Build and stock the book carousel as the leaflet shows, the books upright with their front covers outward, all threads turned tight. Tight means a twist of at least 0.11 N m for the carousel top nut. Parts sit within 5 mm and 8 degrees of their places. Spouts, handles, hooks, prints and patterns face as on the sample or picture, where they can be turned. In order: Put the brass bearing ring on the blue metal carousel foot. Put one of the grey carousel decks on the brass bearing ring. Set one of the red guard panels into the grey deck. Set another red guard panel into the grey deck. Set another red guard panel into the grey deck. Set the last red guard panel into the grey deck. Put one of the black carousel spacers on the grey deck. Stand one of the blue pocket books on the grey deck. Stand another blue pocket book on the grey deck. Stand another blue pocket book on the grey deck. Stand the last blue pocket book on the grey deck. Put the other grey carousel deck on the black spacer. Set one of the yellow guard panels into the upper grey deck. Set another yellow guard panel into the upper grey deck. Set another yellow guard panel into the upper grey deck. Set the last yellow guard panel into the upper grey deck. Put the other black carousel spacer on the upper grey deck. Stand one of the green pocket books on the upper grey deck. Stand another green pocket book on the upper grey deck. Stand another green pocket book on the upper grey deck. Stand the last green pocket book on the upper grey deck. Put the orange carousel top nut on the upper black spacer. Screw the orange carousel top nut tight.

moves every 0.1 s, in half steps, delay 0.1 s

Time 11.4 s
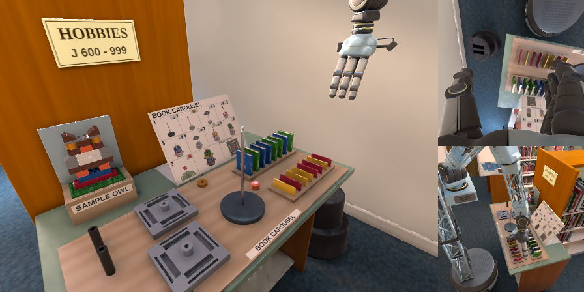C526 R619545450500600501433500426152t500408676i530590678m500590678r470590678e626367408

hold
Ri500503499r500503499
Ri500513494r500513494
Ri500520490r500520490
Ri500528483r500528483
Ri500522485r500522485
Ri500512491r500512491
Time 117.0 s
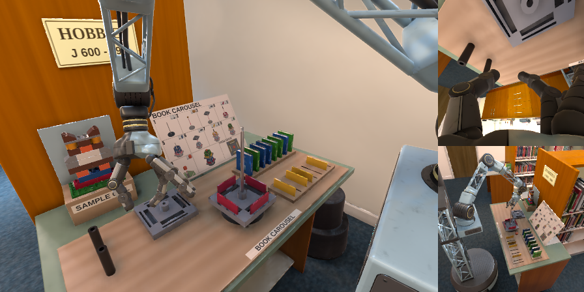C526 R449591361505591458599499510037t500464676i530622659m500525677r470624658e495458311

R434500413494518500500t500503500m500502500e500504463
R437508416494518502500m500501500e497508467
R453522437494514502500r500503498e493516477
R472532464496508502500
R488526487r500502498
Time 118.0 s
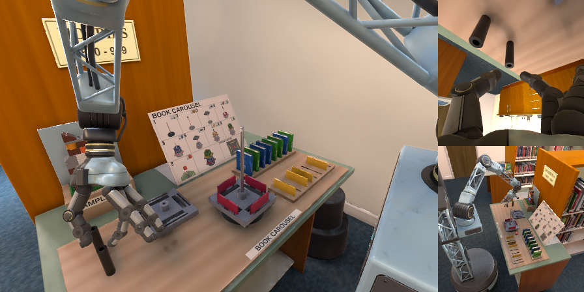C526 R431596338497588453600500494038t500468676i530624657m500529678r470625657e493462301

R497530503498502501500
R499530503t500502500m500499500
R500528500t500505500m500495500
R500526500t500508500m500492500
R500518500t500510500m500489500
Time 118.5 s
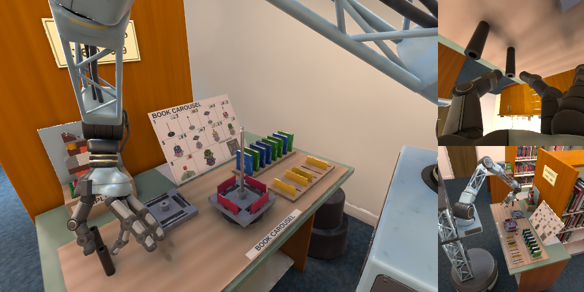C526 R430602338497588452600500493035t500470676i530624657m500528678r470625657e490466303

Rt500505500m500496500
Rt500505499i500498502m500492498r500497502
R501498502t500512496i500494505m500483493r500493506
Rt500518493i500493506m500473488r500493506
Rt500518492i500492506m500474488r500492506
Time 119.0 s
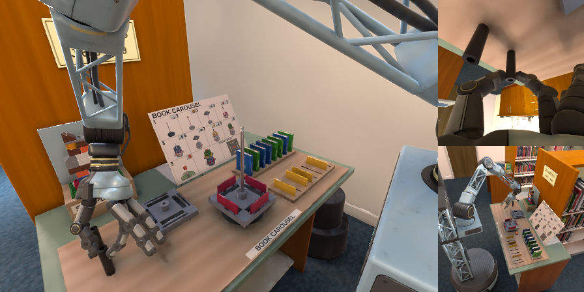C526 R430605338497588453600500493016t500479675i530621660m500518677r470621660e490468303

R500496500t500518493i500492506m500473488r500492506
R500486500i500492506r500492506
R500474500i500492505r500492505e508486488
R503458501i500492505r500492505
R505446502i500492505r500492505
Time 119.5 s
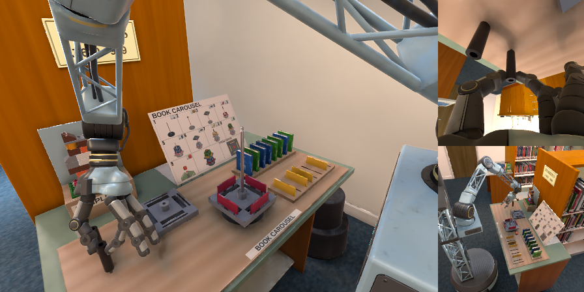C526 R430601338496588453600500493015t500480675i530609669m500518677r470609669e490466303

R521432513i500492505r500492505
R542424524i500492504r500492504e539444499
R564426534e543442504
R576434542i500496502r500496502e543442510
R583438548i500496502r500496502e544442517
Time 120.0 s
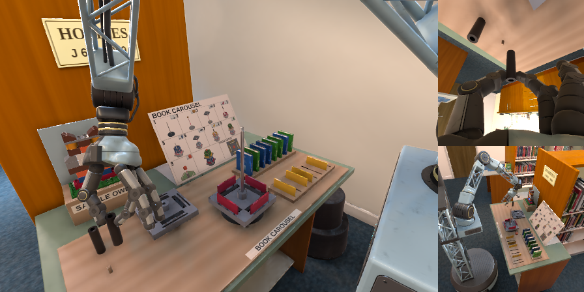C526 R440584343496588453600501492015t500480675i530598675m500518677r470598675e499454302

R583438550e544446519
R584438547e544448519
R583438548e547450520
R583436550e549450519
R583436550e550454521
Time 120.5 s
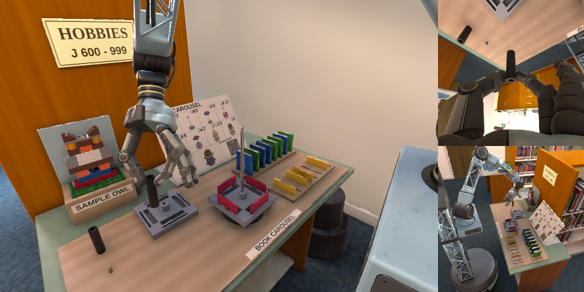C526 R461568356496588453600501492015t500480675i530595677m500518677r470595677e511439307

R583438550e550456521
R583438550e550458521
R584440547e551460520
R585440549e551462520
R585440549e551466520
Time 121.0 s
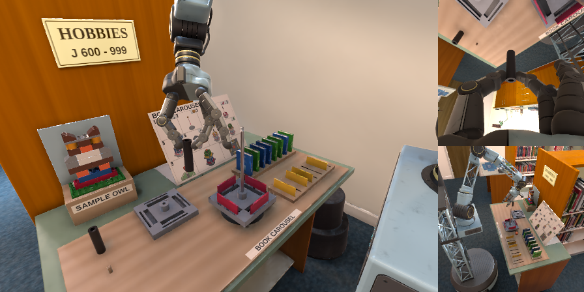C526 R482552368496588453600501492015t500480675i530595677m500518677r470595677e525427312

R583440550e552466522
R583440550e552468522
R583438550e551470520
R583436548e551474518
R577440546e546478518
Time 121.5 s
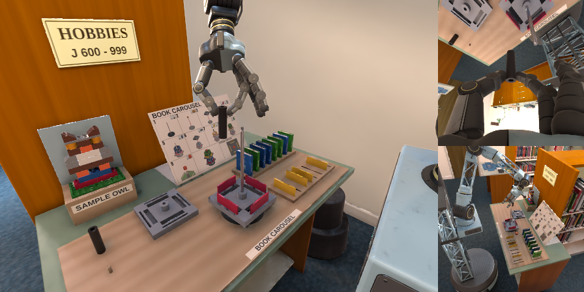C526 R504536381496588453600501492015t500480675i530595677m500518677r470594677e539418318

R564462539e530486516
R546486529e511496515
R524500516
hold
hold
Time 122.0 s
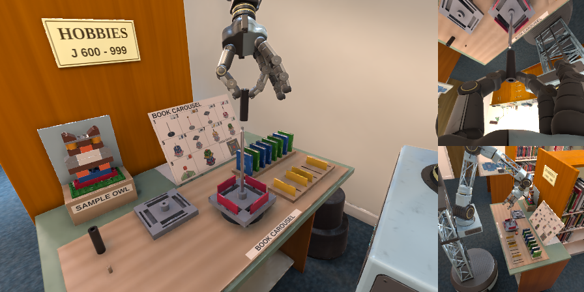C526 R516529388496588453600500493015t500480675i530595677m500518677r470594677e546415321

hold
R500502500
R499504503497500499500
R496508506497500497500
R495508509
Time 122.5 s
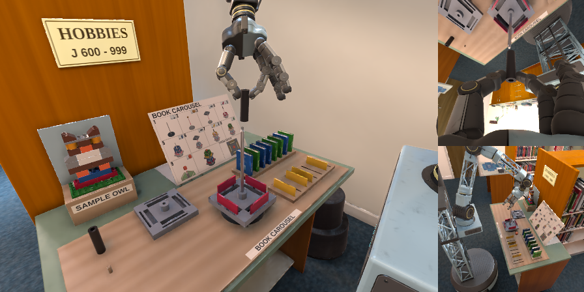C526 R516530388497587452600499493015t500480675i530595677m500518677r470594677e545415322

R496508506498500496500
R498508505498500496500
R496510506
R498510505497500499500
R501510502
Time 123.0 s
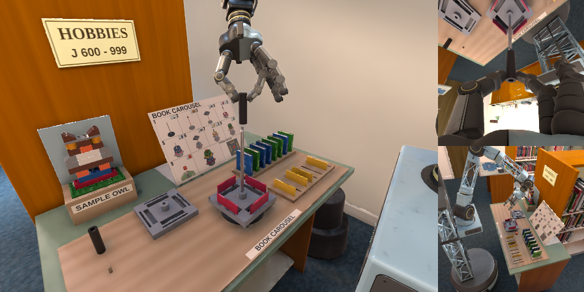C526 R515532390500587450600496493015t500480675i530595677m500518677r470594677e540418324

R500510500
R499510498
R500510500
R500512500
R500500500
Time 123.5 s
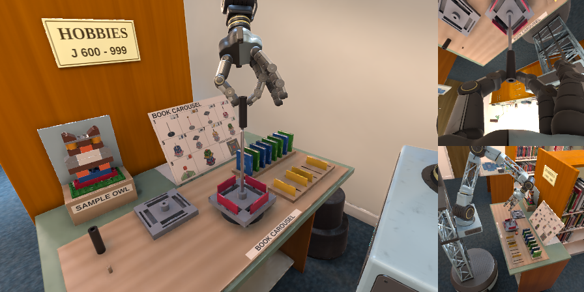C526 R515535390500586450600496493015t500480675i530595677m500518677r470594677e537420325

hold
hold
R500500500
hold
hold
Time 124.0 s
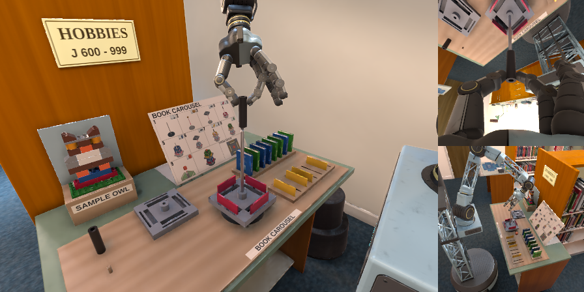C526 R515534390500586450600496493015t500480675i530595677m500518677r470594677e538419325

hold
R500504500
R500508500
R500512500
R500500500
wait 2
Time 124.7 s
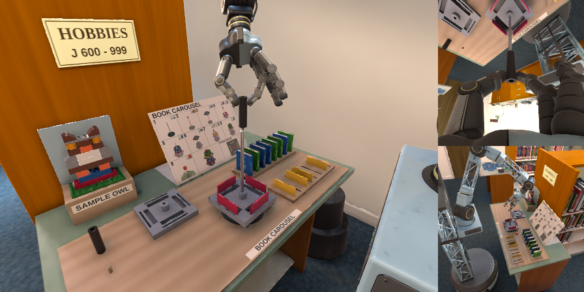C526 R515535390500586450600496493015t500480675i530595677m500518677r470594677e537420325

hold
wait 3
R500498500
R500494500
R501492497
R501494497
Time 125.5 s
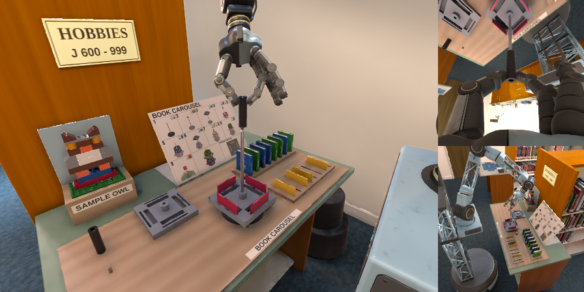C526 R515534390500586450600496493015t500480675i530595677m500518677r470594677e538419325

R500498496
R499504498
R499510498
R500512500
R500512500
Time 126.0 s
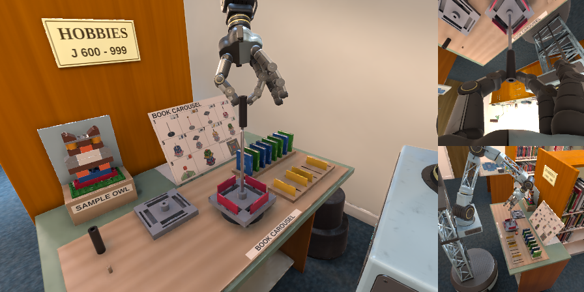C526 R515534389500586450600496493015t500480675i530595677m500518677r470594677e538419325

R500510500
R500510500
R501512502
R501510502
hold
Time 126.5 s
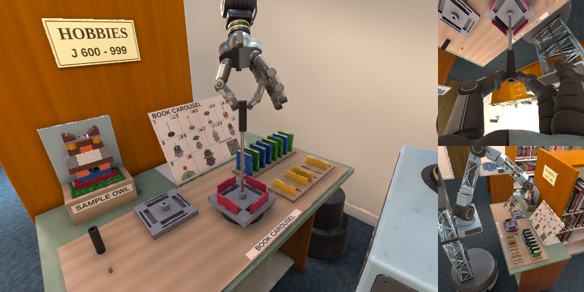C526 R515537389500586450600496493015t500480675i530595677m500518677r470594677e537420325

hold
R499502498
R500520500
R500540500
R500556500
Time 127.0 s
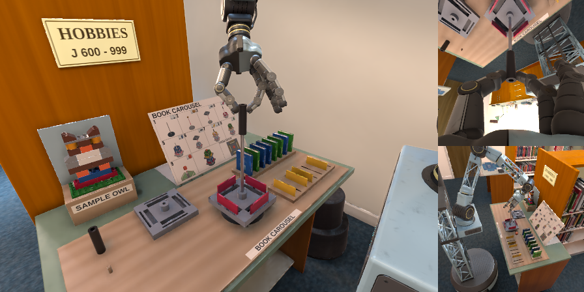C526 R515539389500586450600496493015t500480675i530595677m500518677r470594677e535421326

R500562500
R500564500
R501568502e459532515
R502568504
R500568504
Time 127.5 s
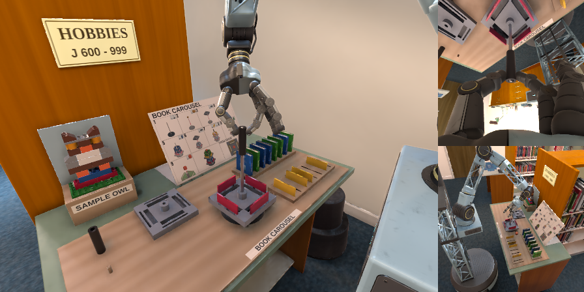C526 R515557389500586449600496493015t500480675i530595677m500518677r470594677e526427330

R500566504
R500566504
R499566503
R502564504
R500562504e467536520
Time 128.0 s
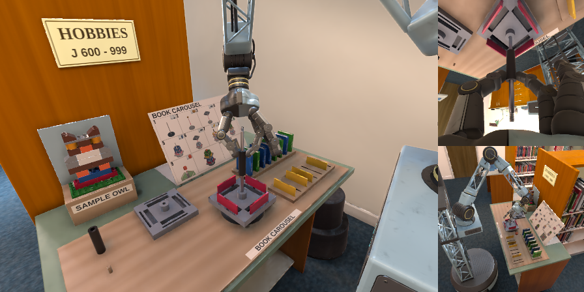C526 R515574389500586449600496493015t500480675i530595677m500518677r470594677e517436336

R499558503e466536518
R500546504
R500530504
R499520503
R499516503
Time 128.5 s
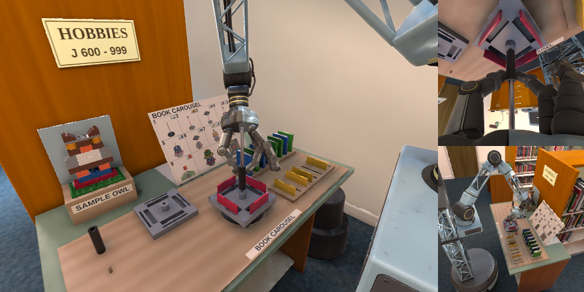C526 R515585389500586449600496493015t500480675i530595677m500518677r470594677e510444341

R500510504
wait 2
Rt500513495m500479491
R500496504t500504499m500493498
Rt500499500m500500501
Rm500501500
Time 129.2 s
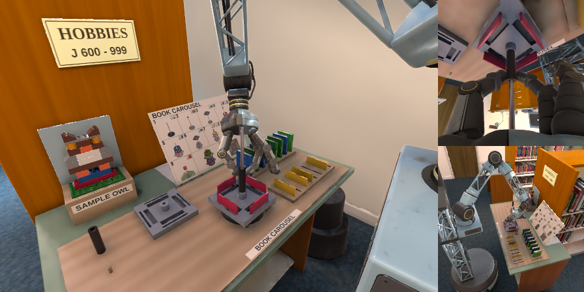C526 R515587389500586449600496493016t500480675i530595677m500519678r470594677e509445342

Rt500499499
Rm500500499
Rt500497500m500502499
R500500500t500493500i500510495m500507499r500510495
Rt500491501i500517491m500509500r500517491
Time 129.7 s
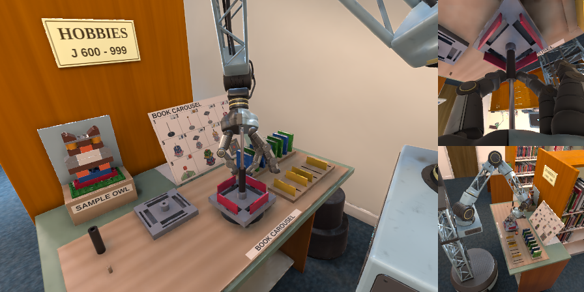C526 R515587389500586450600496493021t500477675i530595677m500521678r470594677e509445342

Ri500519489r500523486
Ri500516489m500503501r500519487
R502494504i500513490r500512491
R501480513i500510492r500507494
R504466524i500507494r500504496
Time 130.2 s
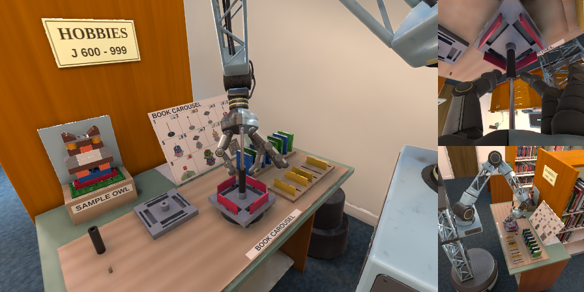C526 R515587389500586450600496493037t500469676i530617663m500529678r470620661e510445342

R505456539
R508458551504506500500t500497500m500502500r500504496
R510468561513522499500t500494500i500501499m500506500r500503497e513490505
R514484570521538498500t500491500m500509500r500503497e507494501
R517504584528550495500t500489500m500511500r500503497
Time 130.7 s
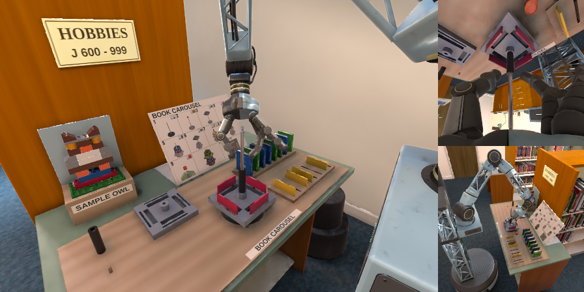C526 R516577400497588453599496486041t500467676i530624657m500531678r470620661e513441343

R520522596533556491500t500488500m500512500r500503497
R521532599533558486500t500488500m500512500r500503497
R518534596533556484500t500487500m500512500r500506494
R515534593529554482500t500489500m500510500e452554498
R512534577524546484500e450558499
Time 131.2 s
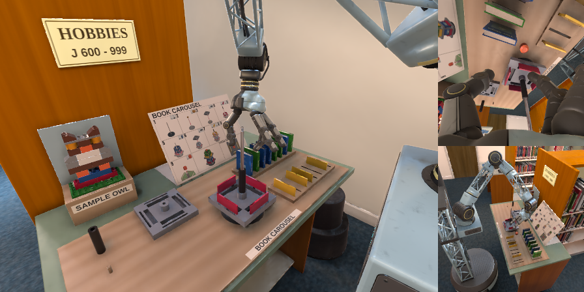C526 R521581422489597479584498446070t500453676i530624657m500546678r470617663e510446345

R507542549515528489500e461550505
R505540522508514494500
hold
R500506500
R499500498
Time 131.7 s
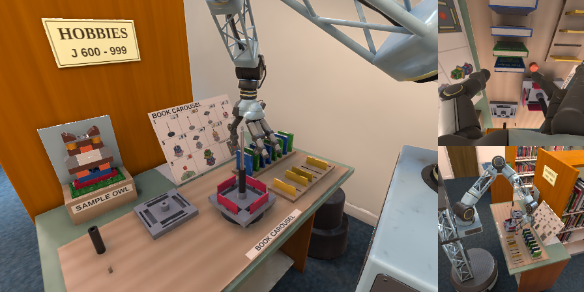C526 R523590436495600495565499424087t500444676i530624657m500554678r470619662e501457347

hold
hold
R504512498500498500500
R507522497
R506528498
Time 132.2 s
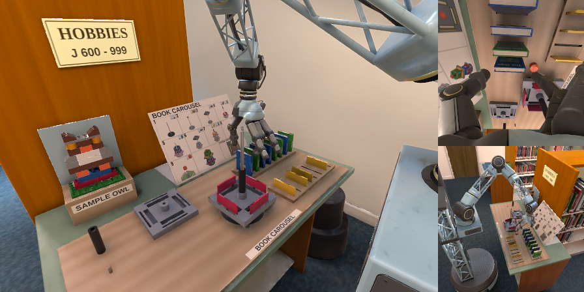C526 R523591436495600495566500425087t500444676i530624657m500554678r470619662e501457347

R504526498501500502500t500502500m500499500
R502524499t500505500m500495500
R503522501t500508500m500492500
R500514500t500511500m500489500
Rt500501500m500498500
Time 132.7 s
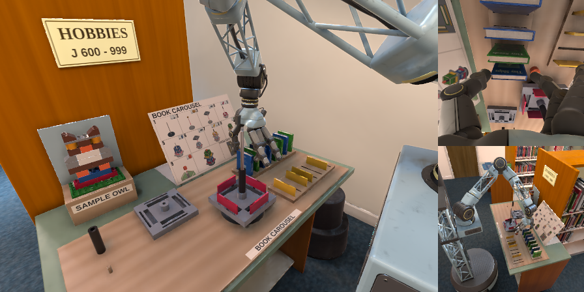C526 R524598436494600495566500425080t500447676i530624657m500550678r470619662e501459350

Rt500505499i500496504m500491498r500503497
Rt500512498i500493506m500480496r500500499
Rt500518497i500493506m500473494r500496503
Ri500492506r500495504
R500496500t500523496i500492506m500470493r500496503
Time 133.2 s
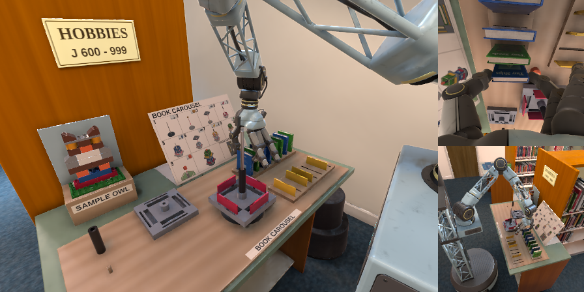C526 R524599436494600495566500425070t500451676i530619662m500545678r470614666e500460350

R500482500i500492506r500498502
R502466499i500492505m500469493r500498501e504486483
R502450495i500492505r500498501
R501444487i500492505
R501444461499498498500i500492505r500502499
